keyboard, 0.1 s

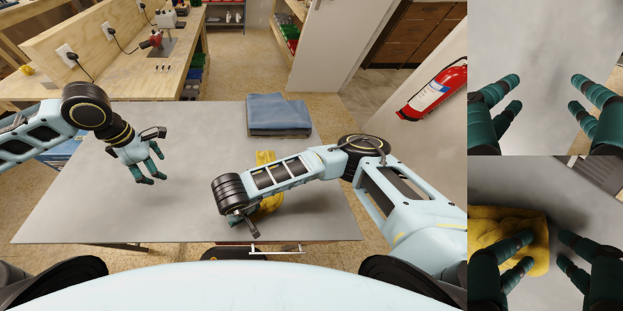R 32 523 143, 17 98 11, -84 21 -50, 27, tips 18 -21 131, 19 22 131, -19 22 131, -19 -22 131. L -228 396 232, 14 99 0, 34 -5 -94, 58, tips 19 37 131, 19 -37 131, -19 -37 131, -19 38 131. Base. Head 0 55. Camera 661, 0 82 57, 100 0 0

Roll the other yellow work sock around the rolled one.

R> d2 x7 thumb 1 2 0 index 0 -2 0 middle 0 -2 0 ring 0 1 0 L> x1
